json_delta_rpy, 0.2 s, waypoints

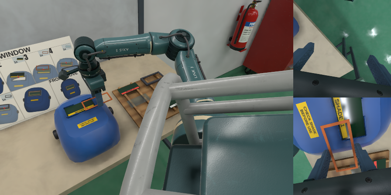R 452 -333 154, 0 0 -100, 77 -63 0, 50. L 398 122 366, 0 0 -100, 0 100 0, 110. Base. Camera 124 83 646, 21 -68 -70, -95 -31 1

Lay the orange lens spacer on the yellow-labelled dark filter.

{"right": {"position": {"x": 43.5, "y": 23.8, "z": -6.4}, "rotation": {"roll": -0.1, "pitch": -0.6, "yaw": 0.0}, "grip": 0.42}, "left": {"position": {"x": 0.1, "y": 0.0, "z": -0.1}, "rotation": {"roll": 0.0, "pitch": 0.1, "yaw": 0.0}}, "base": {"forward": 0.0, "left": 0.1, "turn_left": 0.0}}
